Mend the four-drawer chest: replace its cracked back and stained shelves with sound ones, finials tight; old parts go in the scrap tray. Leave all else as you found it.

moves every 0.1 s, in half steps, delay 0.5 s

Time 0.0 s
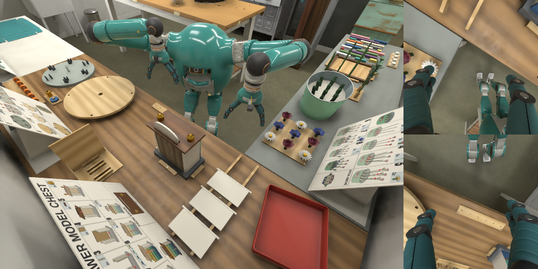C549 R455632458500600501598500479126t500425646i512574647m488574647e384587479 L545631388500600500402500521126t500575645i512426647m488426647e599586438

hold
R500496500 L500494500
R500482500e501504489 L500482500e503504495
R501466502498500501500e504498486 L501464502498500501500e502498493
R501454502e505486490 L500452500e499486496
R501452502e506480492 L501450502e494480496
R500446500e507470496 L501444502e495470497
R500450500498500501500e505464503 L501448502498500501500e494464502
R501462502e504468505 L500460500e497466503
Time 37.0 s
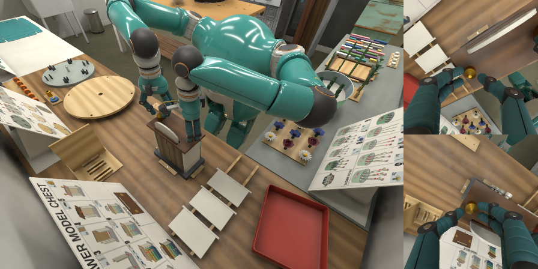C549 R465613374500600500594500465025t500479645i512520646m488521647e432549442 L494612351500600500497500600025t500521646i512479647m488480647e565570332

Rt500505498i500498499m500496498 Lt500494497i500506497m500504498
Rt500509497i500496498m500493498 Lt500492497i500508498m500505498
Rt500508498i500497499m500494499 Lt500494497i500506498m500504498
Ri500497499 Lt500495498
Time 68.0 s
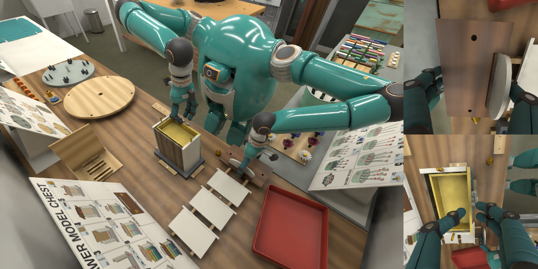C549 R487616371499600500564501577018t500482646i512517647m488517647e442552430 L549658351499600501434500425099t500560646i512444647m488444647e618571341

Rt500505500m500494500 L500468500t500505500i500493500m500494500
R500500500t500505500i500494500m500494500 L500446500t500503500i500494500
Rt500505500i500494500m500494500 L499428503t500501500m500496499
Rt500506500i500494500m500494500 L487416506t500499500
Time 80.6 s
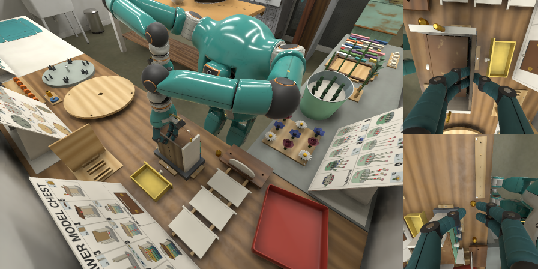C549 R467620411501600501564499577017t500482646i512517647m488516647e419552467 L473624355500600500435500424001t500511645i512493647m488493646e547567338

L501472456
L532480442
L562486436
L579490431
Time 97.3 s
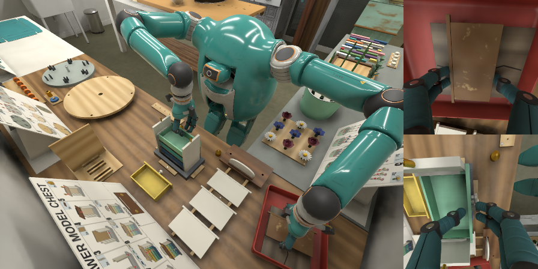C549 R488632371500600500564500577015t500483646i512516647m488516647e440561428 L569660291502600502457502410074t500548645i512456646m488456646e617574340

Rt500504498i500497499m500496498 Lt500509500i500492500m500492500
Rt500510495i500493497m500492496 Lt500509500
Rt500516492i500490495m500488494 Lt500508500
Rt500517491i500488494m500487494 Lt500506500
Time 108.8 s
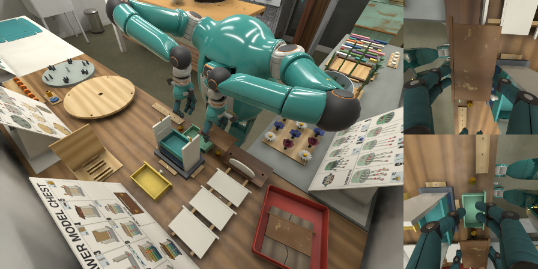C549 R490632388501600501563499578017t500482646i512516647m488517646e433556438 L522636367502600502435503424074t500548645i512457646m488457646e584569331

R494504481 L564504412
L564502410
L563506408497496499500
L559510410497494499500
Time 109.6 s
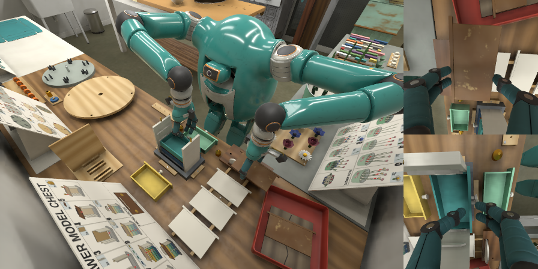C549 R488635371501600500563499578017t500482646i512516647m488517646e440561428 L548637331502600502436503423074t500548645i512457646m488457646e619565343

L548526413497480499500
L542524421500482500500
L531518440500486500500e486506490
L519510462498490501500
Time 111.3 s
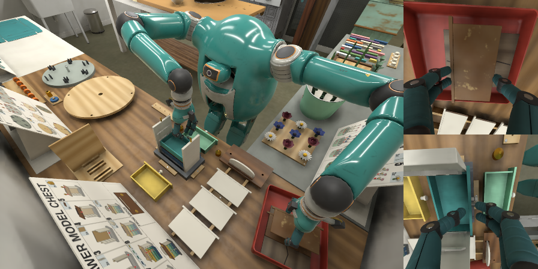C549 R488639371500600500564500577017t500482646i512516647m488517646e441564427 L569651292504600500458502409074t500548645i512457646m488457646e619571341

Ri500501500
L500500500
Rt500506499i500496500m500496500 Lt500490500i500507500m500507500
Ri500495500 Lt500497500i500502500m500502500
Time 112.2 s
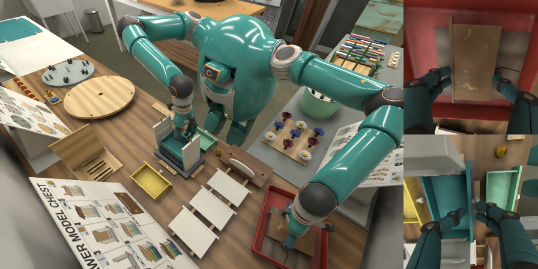C549 R488642371500600500564500577013t500485646i512515647m488515646e441565427 L570659291507600499458502409075t500548645i512457647m488457647e617573340

Rt500503498i500497498m500498499 Lt500504500
Rt500510495i500492496m500494497 Lt500501500
Rt500516492i500488495m500491495
Rt500516492i500487495m500489495
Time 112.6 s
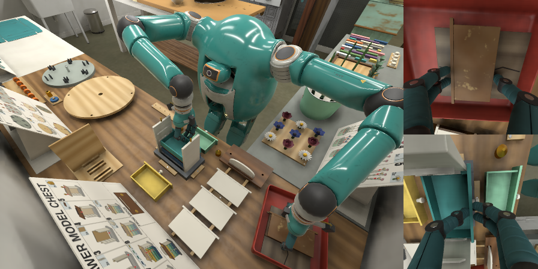C549 R488642371500600500564500577004t500490646i512510647m488511647e441565427 L570659291507600499458502409080t500551645i512454647m488454647e617573340

Ri500488495
Rt500515493
hold
hold
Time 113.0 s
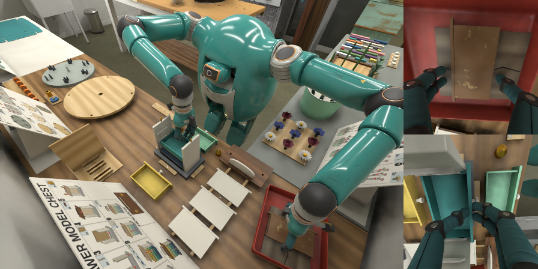C549 R488642371500600500564500577002t500490645i512509646m488509646e441565427 L570659291507600499458502409092t500555645i512447647m488447647e617573340

hold
L500498500
L500484500
L498464501
L493438504
R503500501 L485422513500502500500
R506498506 L464428531501504502500
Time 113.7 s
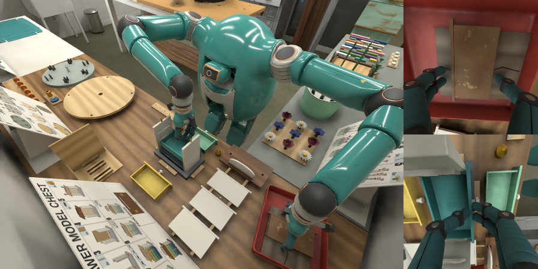C549 R488642371500600500564500577001t500491645i512509646m488509646e441565427 L570658291507600499458502409091t500555645i512446647m488446647e617573340

R510498512 L442444548503508501500
R517498520 L428454559503510501500
R524500530 L423460560501510502500
R531500538 L421462563501510504500e471486488
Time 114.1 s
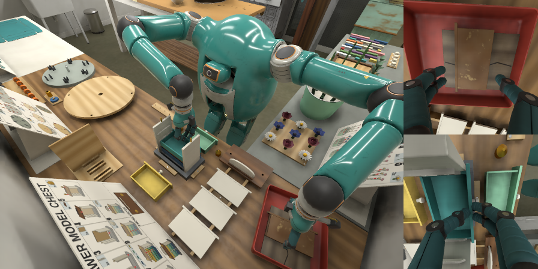C549 R488642371500600500564500577001t500491645i512509646m488509646e441565427 L567645293506600498457501410092t500555645i512446647m488446647e619569341

R532498542 L425462562503510503500e469488487
R535498543 L425462560503510501500
R534502542 L423466560501508502500
R527500533 L421460561501508504500
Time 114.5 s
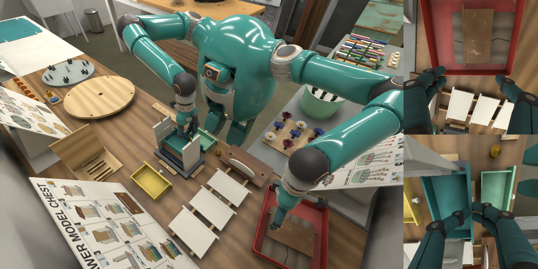C549 R491642376500600500564500577001t500491645i512509646m488509646e440564427 L554636304505600498451501413092t500555645i512446647m488446647e616567340

R521500525 L425462562501510504500
R511500513 L423462562501510502500
L425462560503510501500e432486486
L426464557503510503500
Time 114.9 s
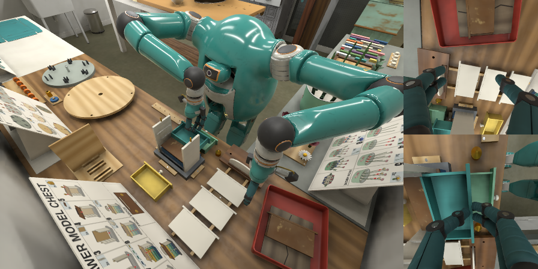C549 R499642385500600500564500577001t500491645i512509646m488509646e441561427 L537628318503600499445501416092t500555645i512446647m488446647e608565337

L435468552501508504500
L451476539501506502500
L468484525
L485494511
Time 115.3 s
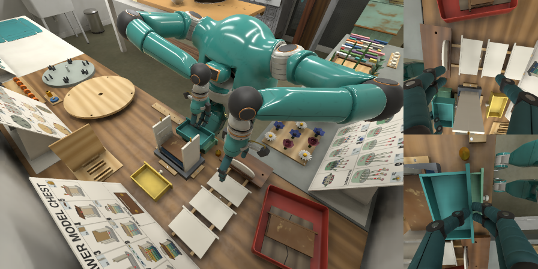C549 R501642388500600500564500577001t500491645i512509646m488509646e441561427 L519618333502600500438501421092t500555645i512446647m488446647e595564334

L495498504
hold
hold
R487498512 L487500512500502500500
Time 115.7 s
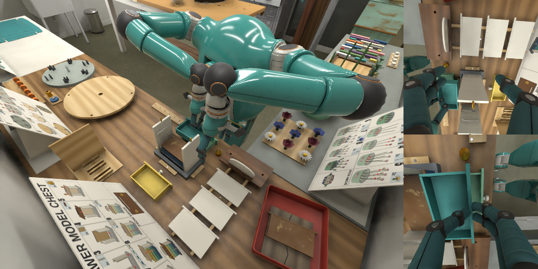C549 R501642388500600500564500577001t500491645i512509646m488509646e441561427 L510614340501600500436500423092t500555645i512446647m488446647e585562333

R472496524e474488525 L469500527
R450496541e458486545 L444500543
R434494555502502499500e444488562 L428502557
R421494563e436490577 L416502567
R415496563e436494588 L414506572
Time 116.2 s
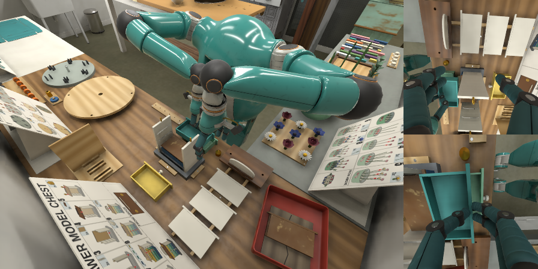C549 R501642388500600500564500577001t500491645i512509646m488509646e440561428 L510614341500600500436500423092t500555645i512446647m488446647e583562333

R411492558e442494594 L415508569
R408492555e449494598 L420518565
R413494549 L447556544
R419494541 L471588522
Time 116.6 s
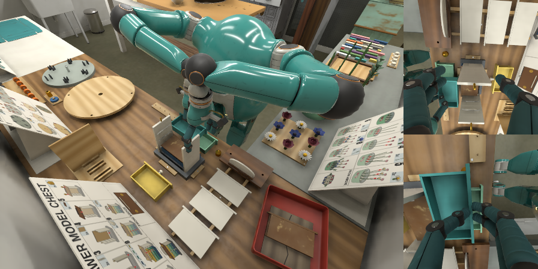C549 R490640398500600501565499576001t500491645i512509646m488509646e429558441 L497614351501600500435500424092t500555645i512446647m488446647e567561334

R440494528501502502500 L491602505
R460496519 L500598500501500502500e496544495
R480498509 L502574499
L500548500
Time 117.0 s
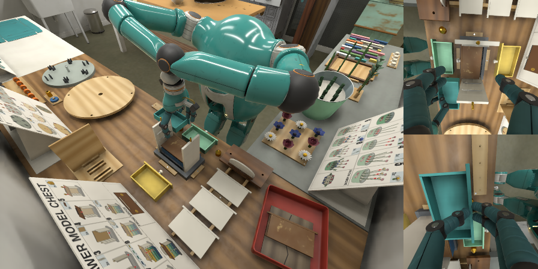C549 R470639410501600501565499576001t500491645i512509646m488509646e418557462 L480618365501600500435500424092t500555645i512446647m488446647e548564338

L500526500
R500500500
hold
Ri500489496m500488495
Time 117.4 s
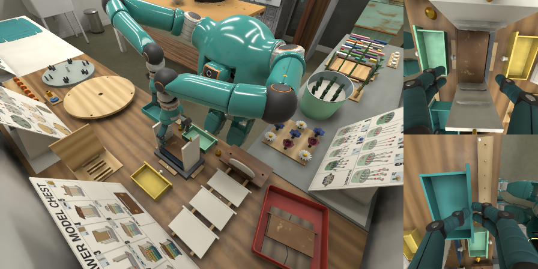C549 R459638416500600501565499576001t500491645i512509646m488509646e415557473 L478639367500600500435500424092t500555645i512446647m488446647e546573337

L502502499
L502516499502500499500
L502530499505500496500
L501534502
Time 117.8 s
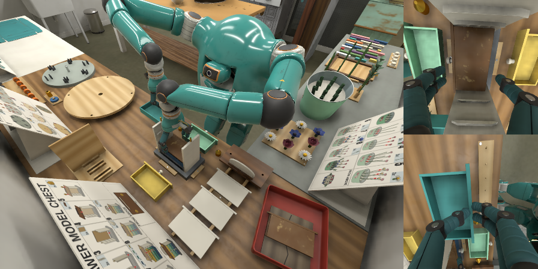C549 R459638416500600501565499576001t500491645i512509646m488509646e415557473 L478642367500600500435500424092t500555645i512446647m488446647e546575337

L501528502
L500516500
L500506500
hold
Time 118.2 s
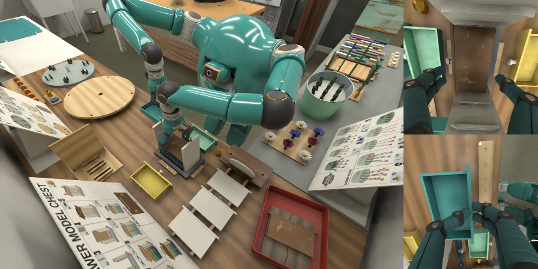C549 R459638416500600501565499576001t500491645i512509647m488509646e415558473 L478647367502600502435503424092t500555645i512446647m488446647e546577337

hold
Lt500492500i500505500m500505500
hold
Li500505500m500505500
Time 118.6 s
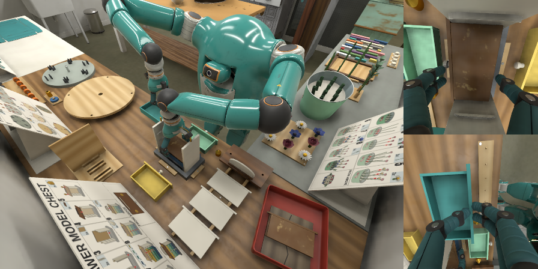C549 R459638416500600501565499576001t500491645i512509647m488509646e415557473 L478650367502600502435503424092t500555645i512446647m488446647e545579337

Lt500499500i500505500m500505500
Li500505500m500505500
Lt500499500i500505500m500505500
Lt500498500i500505500m500505500
Lt500501500i500501500m500501500
Lt500496500i500503500m500503500
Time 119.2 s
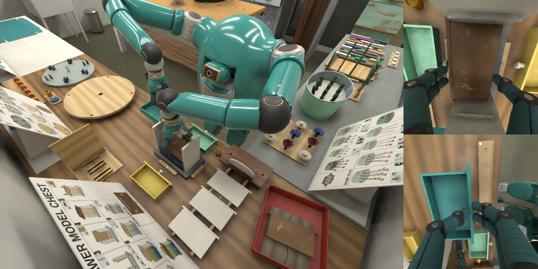C549 R459638416500600501565499576001t500491645i512509647m488509646e415557473 L478650367502600502435503424079t500548645i512452647m488452647e545579337

Lt500491500i500506500m500506500
Lt500488500i500508500m500508500
Li500508500m500508500
L500494500t500488499i500510499m500510499
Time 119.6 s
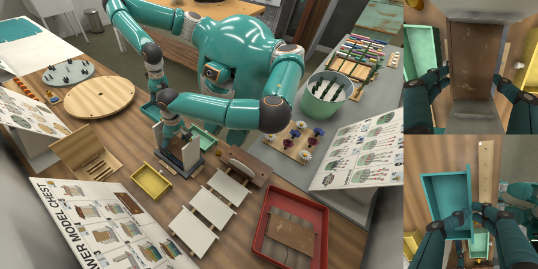C549 R459638416500600501565499576001t500491645i512509647m488509646e415557473 L478650367502600502435503424075t500547645i512455647m488455647e545579337

L503482501
L510476512
L521482527
L534490542
L545496555
L552498563
L555500566
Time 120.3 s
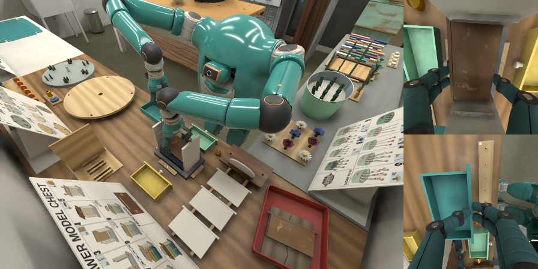C549 R459638416500600501565499576001t500491645i512509647m488509646e415557473 L479647367502600502435503424074t500547645i512456646m488456646e546577337

L548500558
L534500542
L518500524
L507500510
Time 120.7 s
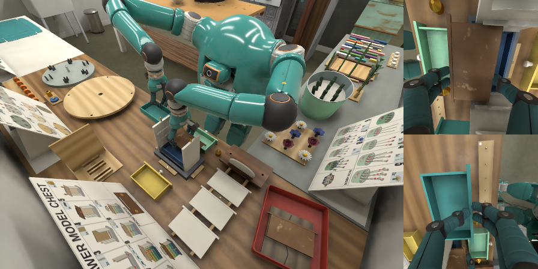C549 R459638416500600501565499576001t500491645i512509647m488509646e415558473 L488645379502600502435502424074t500547645i512456646m488456646e549576336

hold
hold
hold
L513496489
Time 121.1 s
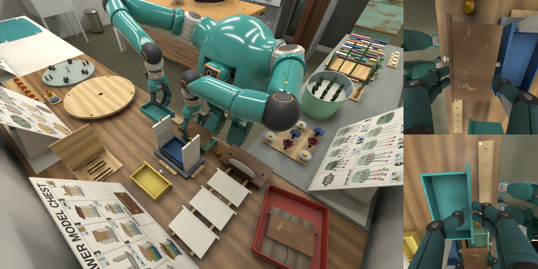C549 R459638416500600501565499576001t500491645i512509647m488509646e415558473 L496645388502600502435503424074t500547645i512456646m488456646e549576336

L531490478e538484488
L552482460498500501500
L571476448
L581474438
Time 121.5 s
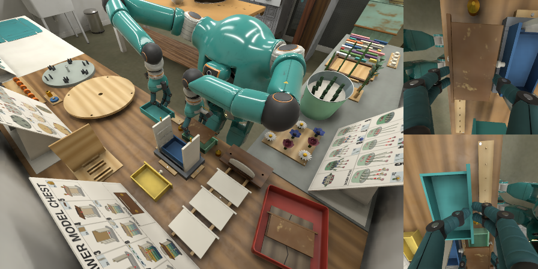C549 R459638416500600501565499576001t500491645i512509647m488509646e415558473 L497645388502600502435503424074t500547645i512456646m488456646e549576336

L583476431499498498500
L579482426
L576488421497500499500e621478512
L570494417
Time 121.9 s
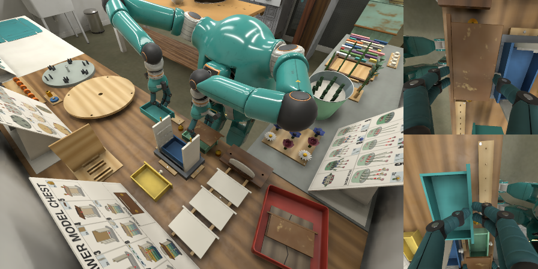C549 R458638416500600501565499576001t500491645i512509647m488509646e415558473 L507642381501600501435502424074t500547645i512456646m488456646e563572332

L567496414
L566500410
L564498410
L564500410
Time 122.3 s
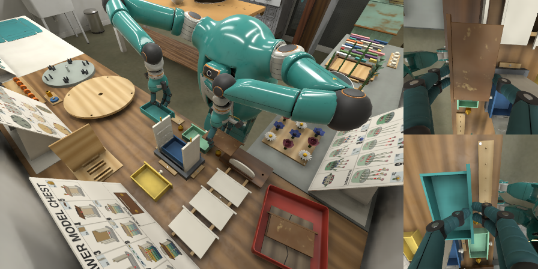C549 R459638416500600501565499576001t500491645i512509647m488509646e415557473 L524638365502600501436502424074t500547645i512456646m488456646e589568332

L564502410
L563504408499496498500
L561506409499494498500
L559512408500490500500
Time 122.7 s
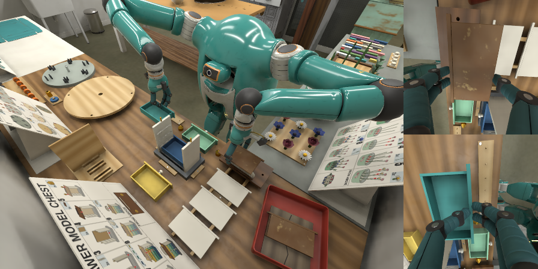C549 R459638416500600501565499576001t500491645i512509647m488509646e415557473 L539637343501600501436502424074t500547645i512456646m488456646e610566338

L557516408500486500500
L554522405497482499500
L550524406497480499500
L547526411500480500500e490506488
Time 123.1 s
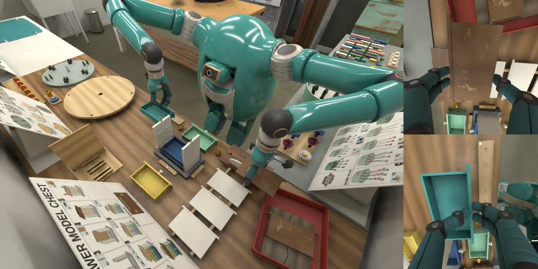C549 R459638416500600501565499576001t500491645i512509647m488509646e415557473 L551638326502600501437502422074t500547645i512456646m488456646e621565344

L544524421498480501500
L531516440497486499500
L521512462499490498500
L508506480
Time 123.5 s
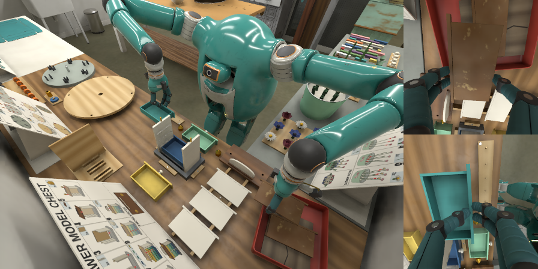C549 R459638416500600501565499576001t500491645i512509647m488509646e415557473 L562643305502600501448502415074t500547645i512456646m488456646e622566344

hold
L500498500498500501500
hold
L500502500
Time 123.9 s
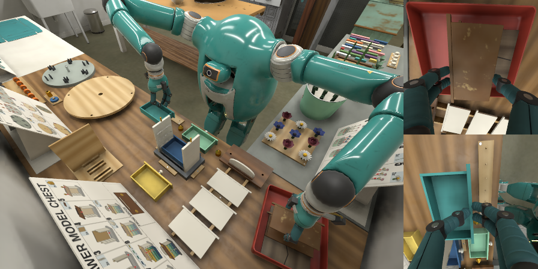C549 R459638416500600501565499576001t500491645i512509647m488509646e415557473 L570647291502600502458503409074t500547645i512456646m488456646e619568342

L498516501
L496532501497500499500
L498542501
L497544499
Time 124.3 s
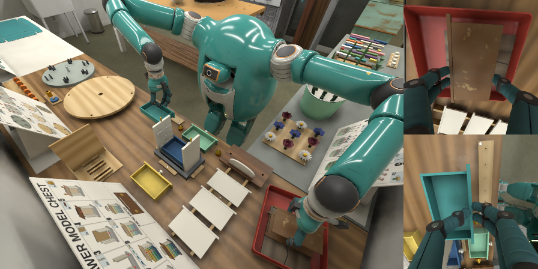C549 R459638416500600501565499576001t500491645i512509647m488509646e415557473 L570647291502600501458502409074t500547645i512456646m488456646e620568342

L497536499
L498526501
L500514500
hold
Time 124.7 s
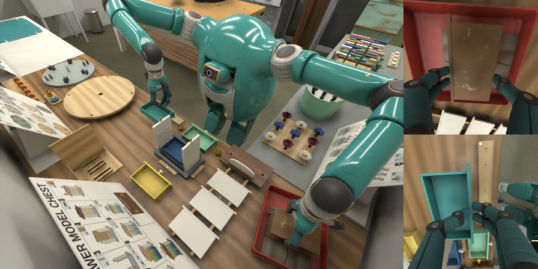C549 R459638416500600501565499576001t500491645i512509647m488509646e415557473 L569652291502600500458501409074t500547645i512456646m488456646e619570341

hold
hold
Lt500494500i500505500m500505500
Lt500499500i500500501m500500501
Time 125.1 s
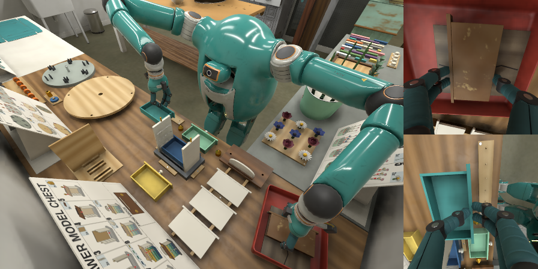C549 R459638416500600501565499576001t500491645i512509647m488509646e415557473 L569659291502600500458501409074t500547645i512456646m488456646e617572340

Lt500501500i500498500m500498500
Lt500503500i500497500m500497500
Lt500504500i500497500m500497500
Lt500505500i500495500m500495500
Lt500502500
hold
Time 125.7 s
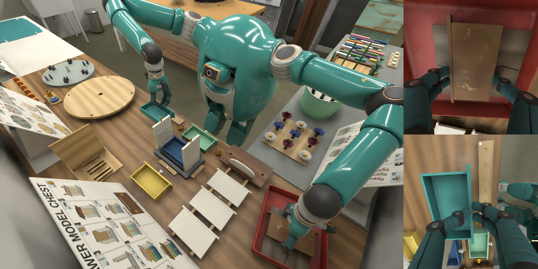C549 R459638416500600501565499576001t500491645i512509647m488509646e415557473 L569659291502600500458501409077t500549645i512455647m488455647e617572340

hold
hold
hold
hold
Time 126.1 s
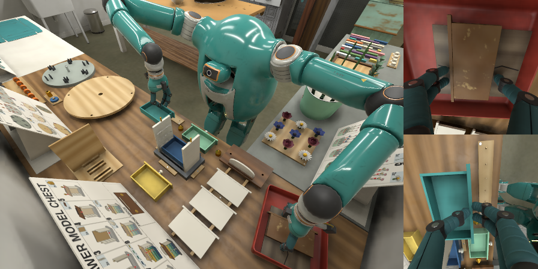C549 R459638416500600501565499576001t500491645i512509647m488509646e415557473 L569659291502600500458501409086t500553645i512449647m488449647e617572340

L500492500
L500474500
L495450504500502500500
L487430512
L469434529500506500500t500498500i500501500m500501500
L442460550501510502500
L426486564501512502500t500499500
L419498570501514502500
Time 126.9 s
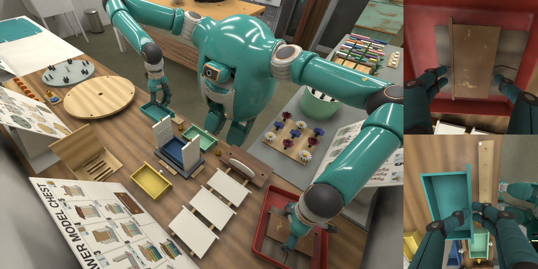C549 R459638416500600501565499576001t500491645i512509647m488509646e415557473 L569653291502600500458501409087t500553645i512449647m488449647e618571341

L419502570500516500500e470496484
L419502570501514502500e462502481
L418502570501514502500e460506479
L420506572501514502500e453512477
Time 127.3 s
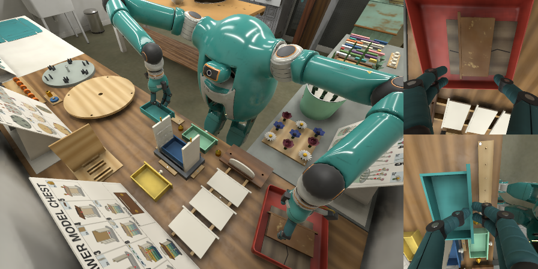C549 R459638416500600501565499576001t500491645i512509647m488509646e415557473 L560644299501600500453500412084t500551645i512450647m488450647e618568341

L425510566501514502500e445510478
L432522557501512502500
L451530543501510502500
L476536522
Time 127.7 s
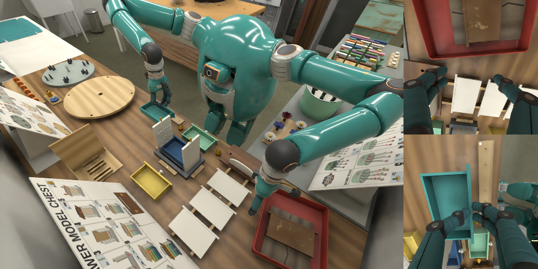C549 R459638416500600501565499576001t500491645i512509647m488509646e415558472 L543644315501600500444500417084t500551645i512450647m488450647e611569337

L494528506
L500514500
hold
hold
